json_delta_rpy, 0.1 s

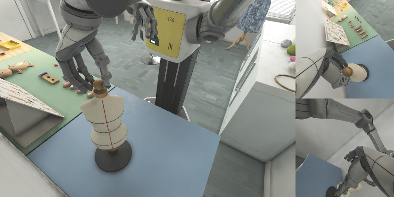R 368 70 382, 28 30 -91, 20 91 36, 101, tips 9 -7 134, 25 110 135, 7 110 135, -11 110 131. L 646 156 367, -11 32 -94, -30 89 34, 34, tips 15 -26 134, 25 -76 136, 6 -76 135, -11 -77 132. Base. Camera 811 430 602, -59 -43 -68, -62 78 5

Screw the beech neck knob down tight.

{"left": {"position": {"x": 0.1, "y": 0.2, "z": -0.5}, "rotation": {"roll": 0.0, "pitch": 0.1, "yaw": -0.1}, "index": {"index_x": 0.0, "index_y": 1.2, "index_z": -0.5}, "ring": {"ring_x": 0.0, "ring_y": 1.0, "ring_z": 0.0}}}
